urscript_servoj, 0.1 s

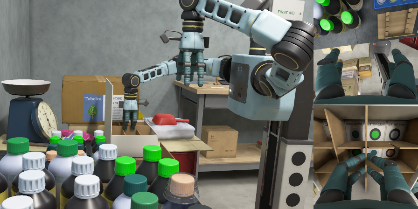R joints 93 52 -107 86 93 -75 -66, 521 -295 842, -1 1 -100, -16 99 1, 0, tips 19 -5 130, 19 7 130, -19 7 131, -19 -6 130. L joints 144 66 -111 111 -59 109 -43, 372 288 1137, 0 0 -100, 0 -100 0, 112, tips 19 66 131, 19 -66 131, -19 -66 131, -19 66 131. Torso joints 652. Base. Camera 565 1209 1226, -11 -98 -18, -99 10 6
servoj([1.6152, 0.9120, -1.8695, 1.5070, 1.6277, -1.3062, -1.1491]) # right
rq_move(255) # right
set_thumb([0.019, -0.005, 0.130]) # right
set_index([0.019, 0.007, 0.130]) # right
set_middle([-0.019, 0.007, 0.131]) # right
set_ring([-0.019, -0.006, 0.130]) # right
servoj([2.5178, 1.1565, -1.9368, 1.9454, -1.0363, 1.9091, -0.7589]) # left
rq_move(0) # left
set_thumb([0.019, 0.066, 0.131]) # left
set_index([0.019, -0.066, 0.131]) # left
set_middle([-0.019, -0.066, 0.131]) # left
set_ring([-0.019, 0.066, 0.131]) # left
set_torso([0.652])
set_base([0.000, 0.000, 0.0000])

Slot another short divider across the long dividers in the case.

servoj([1.6007, 0.9007, -1.8979, 1.4942, 1.6243, -1.2635, -1.1506]) # right
set_thumb([0.019, 0.015, 0.118]) # right
set_index([0.019, -0.026, 0.106]) # right
set_middle([-0.019, -0.026, 0.107]) # right
set_ring([-0.019, 0.024, 0.108]) # right
servoj([2.5185, 1.1560, -1.9364, 1.9446, -1.0354, 1.9101, -0.7588]) # left
